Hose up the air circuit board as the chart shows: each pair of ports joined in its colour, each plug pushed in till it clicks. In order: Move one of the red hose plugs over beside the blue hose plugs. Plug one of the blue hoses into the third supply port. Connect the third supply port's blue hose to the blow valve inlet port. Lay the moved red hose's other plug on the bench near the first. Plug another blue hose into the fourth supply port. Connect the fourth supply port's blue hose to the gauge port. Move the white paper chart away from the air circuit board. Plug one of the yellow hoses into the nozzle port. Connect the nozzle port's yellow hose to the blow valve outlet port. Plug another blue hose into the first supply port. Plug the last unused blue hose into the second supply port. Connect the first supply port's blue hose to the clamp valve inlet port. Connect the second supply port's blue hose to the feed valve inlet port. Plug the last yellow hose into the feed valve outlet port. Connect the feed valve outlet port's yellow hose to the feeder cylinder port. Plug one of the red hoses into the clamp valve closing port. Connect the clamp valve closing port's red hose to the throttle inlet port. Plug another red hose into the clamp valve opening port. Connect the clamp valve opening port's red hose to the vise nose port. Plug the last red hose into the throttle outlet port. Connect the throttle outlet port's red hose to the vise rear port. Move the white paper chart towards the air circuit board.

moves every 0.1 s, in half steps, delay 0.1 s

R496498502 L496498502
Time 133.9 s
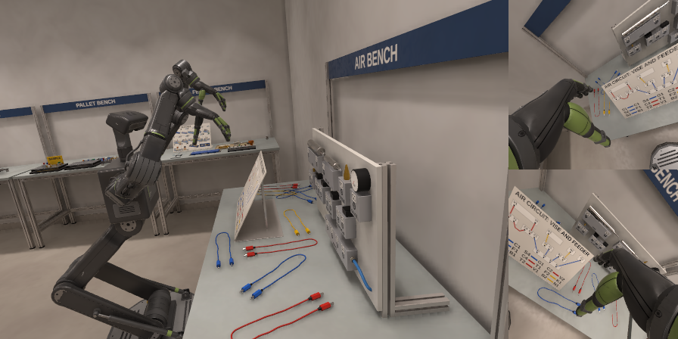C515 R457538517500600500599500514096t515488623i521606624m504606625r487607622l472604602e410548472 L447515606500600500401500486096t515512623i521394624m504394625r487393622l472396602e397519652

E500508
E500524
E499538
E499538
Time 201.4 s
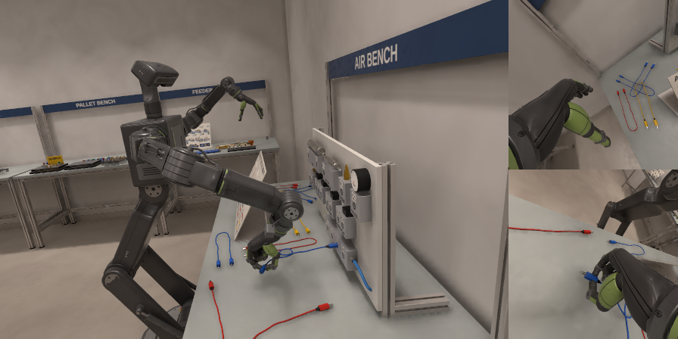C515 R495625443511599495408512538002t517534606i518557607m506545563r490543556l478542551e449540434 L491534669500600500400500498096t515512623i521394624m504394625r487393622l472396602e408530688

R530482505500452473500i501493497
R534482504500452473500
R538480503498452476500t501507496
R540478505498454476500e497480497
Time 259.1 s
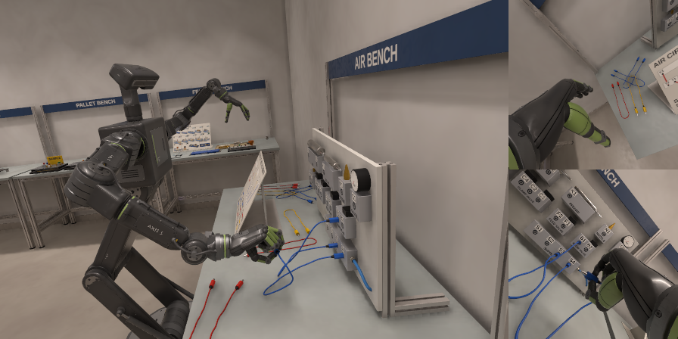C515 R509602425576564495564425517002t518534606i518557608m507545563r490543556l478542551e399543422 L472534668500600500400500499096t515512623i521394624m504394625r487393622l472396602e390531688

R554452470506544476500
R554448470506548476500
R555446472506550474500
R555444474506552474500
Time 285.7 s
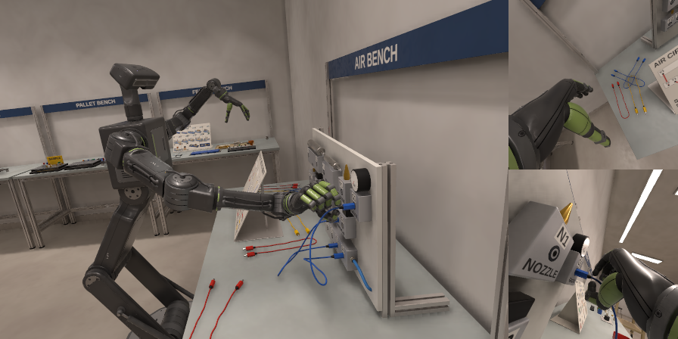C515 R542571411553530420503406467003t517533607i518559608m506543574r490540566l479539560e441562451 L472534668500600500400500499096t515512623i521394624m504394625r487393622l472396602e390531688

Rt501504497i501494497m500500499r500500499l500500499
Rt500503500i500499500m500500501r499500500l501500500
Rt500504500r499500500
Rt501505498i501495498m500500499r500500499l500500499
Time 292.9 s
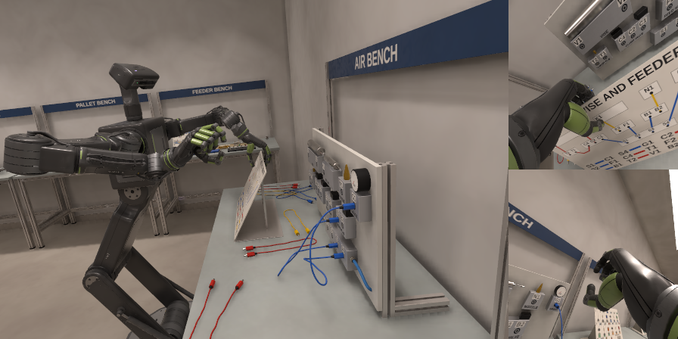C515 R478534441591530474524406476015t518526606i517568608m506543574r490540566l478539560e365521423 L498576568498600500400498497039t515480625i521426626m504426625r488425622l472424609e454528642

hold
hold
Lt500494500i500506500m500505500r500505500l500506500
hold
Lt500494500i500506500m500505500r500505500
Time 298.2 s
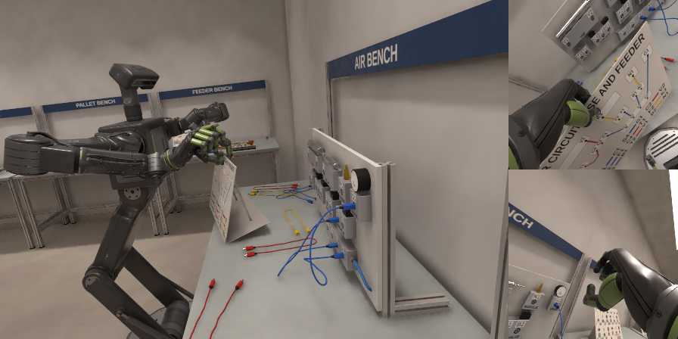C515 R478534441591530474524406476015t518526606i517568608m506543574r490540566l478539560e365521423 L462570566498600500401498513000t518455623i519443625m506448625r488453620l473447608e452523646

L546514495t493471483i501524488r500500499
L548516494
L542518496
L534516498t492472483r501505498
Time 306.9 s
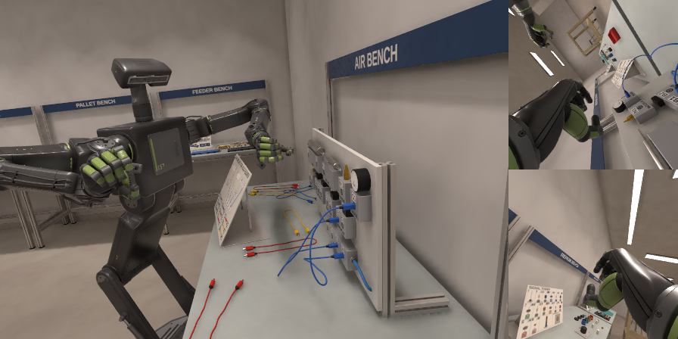C515 R441534381572531437512406468015t518526606i517568608m506543574r490540566l478539560e331521413 L519547463576500435564485575016t517475606i517431608m506457574r490459566l479461560e503523585

L483522504511530453500
L484526505512530452500
L485528510513528453500
L483530511513528453500
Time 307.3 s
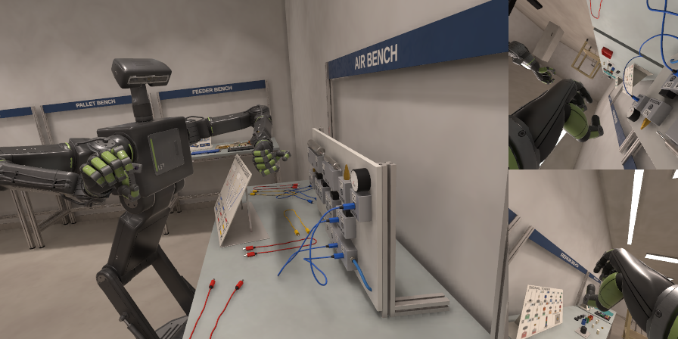C515 R441534381572530437512406468015t518526606i517568608m506543574r490540566l478539560e331521413 L515552463557483420567454558016t517475606i517431608m506457574r490459566l479461560e503530589

L484534513513530453500
L487536516516530453500
L488538517516528453500
L491534518516526456500
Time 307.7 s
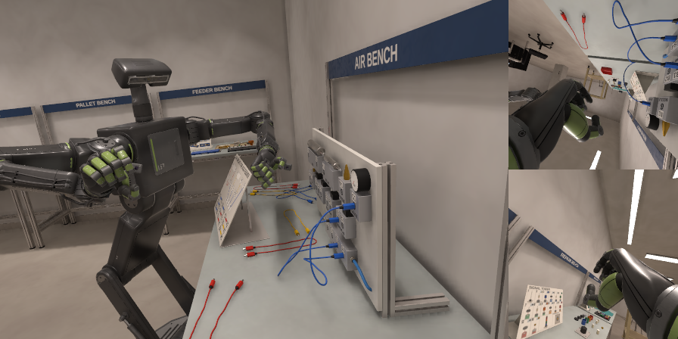C515 R441534381572530437512406468015t518526606i517568608m506543574r490540566l478539560e331521413 L512560465531477408556426538016t517475606i517431608m506457574r490459566l479461560e503536592

L494522512510518474500
L497506505504506492500
hold
hold
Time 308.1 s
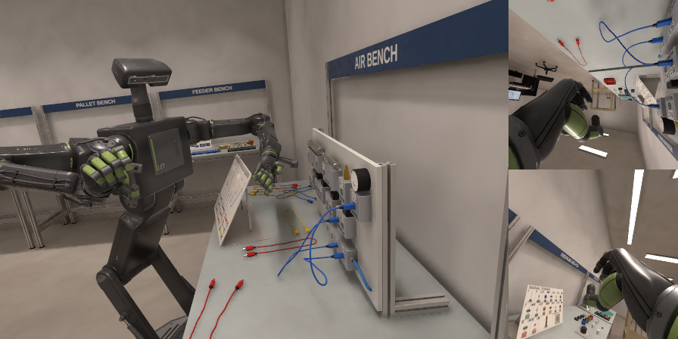C515 R441534381572530437512406468015t518526606i517568608m506543574r490540566l478539560e331521413 L511563466522478405549418530016t517475606i517431608m506457574r490459566l479461560e502537592

L500498503500500500500
hold
L499508508504506489500
L495526517510518471500
L493540523516526459500
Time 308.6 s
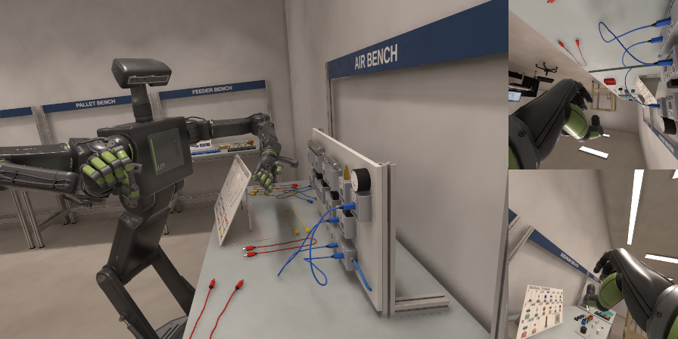C515 R441534381572530437512406468015t518526606i517568608m506543574r490540566l478539560e331521413 L510565467517480404545415526016t517475606i517431608m506457574r490459566l479461560e502538593

L496544527519530456500
L497546528520530455500
L498548530520530455500
L501548533520530455500
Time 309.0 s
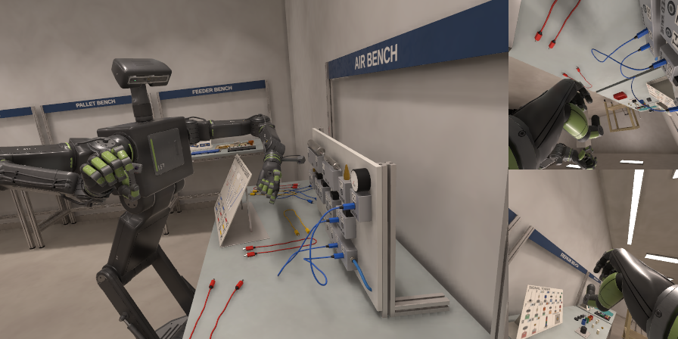C515 R441534381572530437512406468015t518526606i517568608m506543574r490540566l478539560e331521413 L509576472491492401518402506016t517475606i517431608m506457574r490459566l479461560e502538594

L503548536522530457500
L505546537522530457500
L506548539522532457500
L509548539522532457500
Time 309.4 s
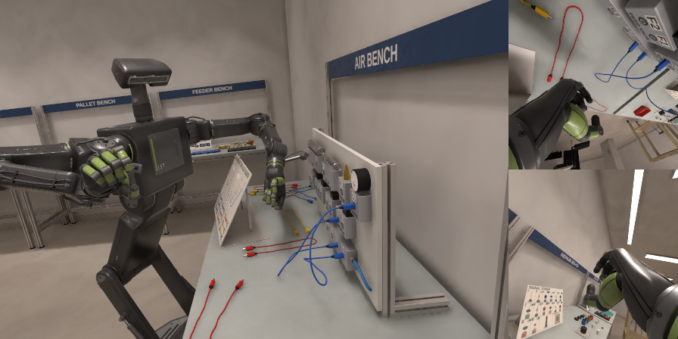C515 R441534381572530437512406468015t518526606i517568608m506543574r490540566l478539560e331521413 L509587479470515406484402490016t517475606i517431608m506457574r490459566l479461560e502537594

L510548541522530457500
L510546544523530458500
L512546547523532458500
L518546547523532458500
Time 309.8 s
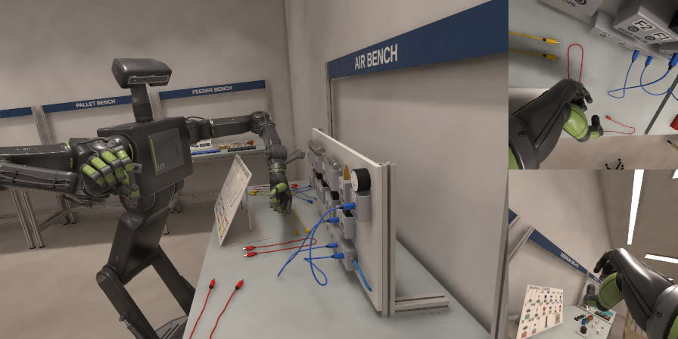C515 R441534381572530437512406468015t518526606i517568608m506543574r490540566l478539560e331521413 L511599488458541419451415482016t517475606i517431608m506457574r490459566l479461560e502534594

L519546549523530458500
L522544549522530457500
L526542551522530457500e500488497
L529542551523530458500
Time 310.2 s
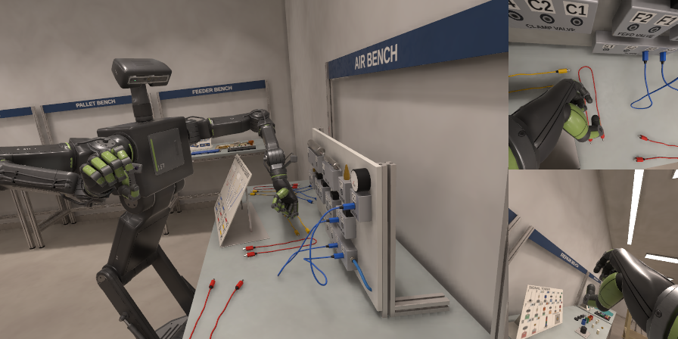C515 R441534381572530437512406468015t518526606i517568608m506543574r490540566l478539560e331521413 L515610499459567438423438484016t517475606i517431608m506457574r490459566l479461560e502532594

L532542552524530457500
L533542553527528457500
L536538553527528457500e499524511
L540536553527528457500
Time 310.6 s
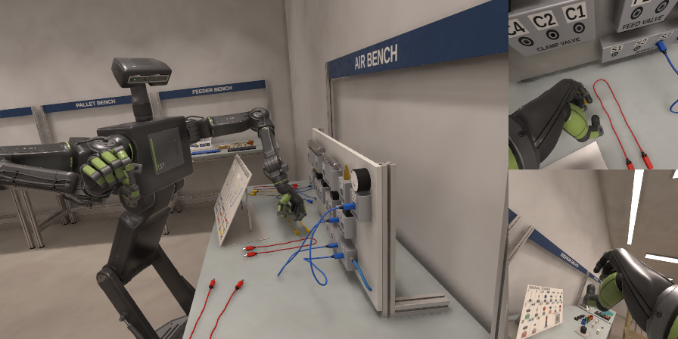C515 R441534381572531437512406468015t518526606i517568608m506543574r490540566l478539560e331521413 L523620511473588461405468494016t517475606i517431608m506457574r490459566l479461560e502534595

L542534551527528457500e496530511
L539530545525524461500e496532508
L534526539523518468500e498526501
L527520530520512476500e500514497
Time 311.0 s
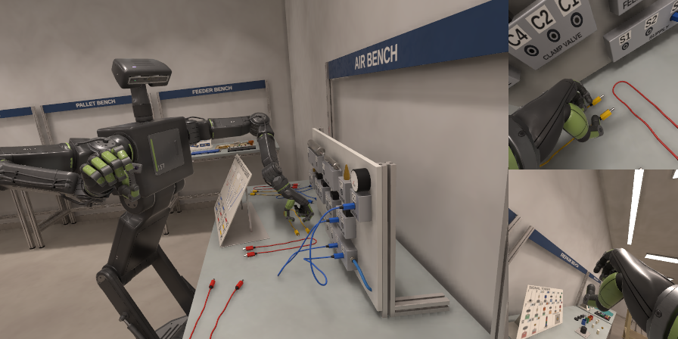C515 R441534381572530437512406468015t518526606i517568608m506543574r490540566l478539560e331521413 L533628522495598483400496509016t517475606i517431608m506457574r490459566l479461560e501540597

L518516522513508484500
L509510514508506491500
L503506507503502495500
L501502504
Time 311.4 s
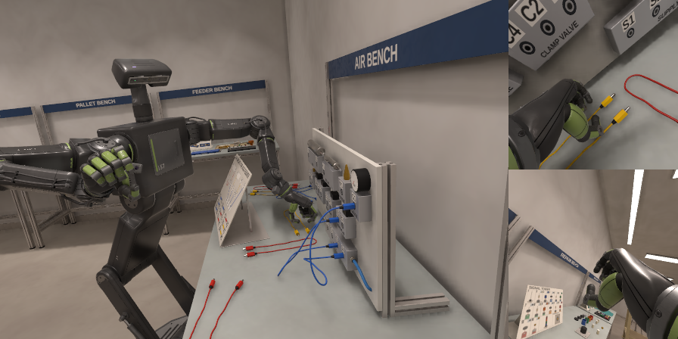C515 R441534381572530437512406468015t518526606i517568608m506543574r490540566l478539560e331521413 L537632526504600492401505515016t517475606i517431608m506457574r490459566l479461560e501541596

hold
L500498503500500500500
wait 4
L497498500
hold
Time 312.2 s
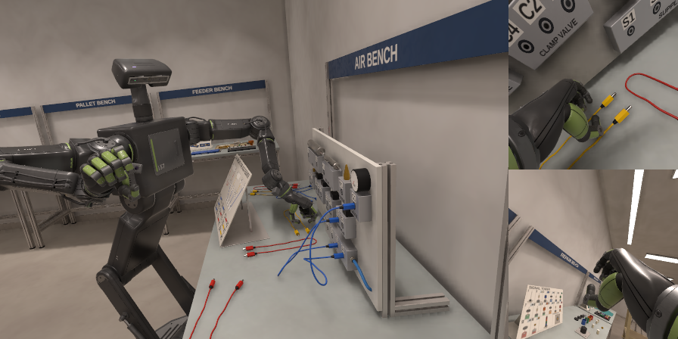C515 R441534381572531437512406468015t518526606i517568608m506543574r490540566l478539560e331521413 L537632526505600492401506514016t517475606i517431608m506457574r490459566l479461560e501541596

hold
hold
Re505490496 L505514493500500503500
L510528487501498504500
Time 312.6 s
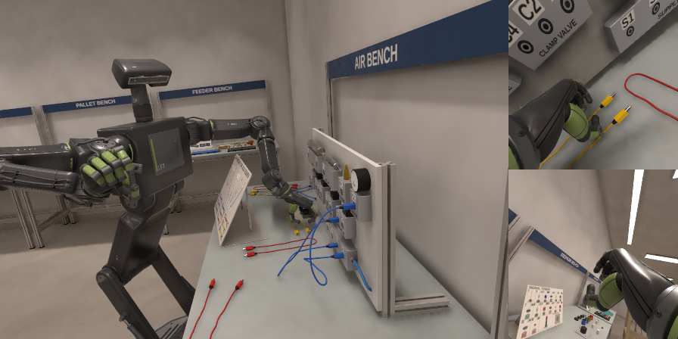C515 R441533381572530437512406468015t518526606i517568608m506543574r490540566l478539560e331521413 L537633526504600492401505514016t517475606i517431608m506457574r490459566l479461560e502542594

L509528485501498504500
L503524487501498504500
L502510480
L503504475
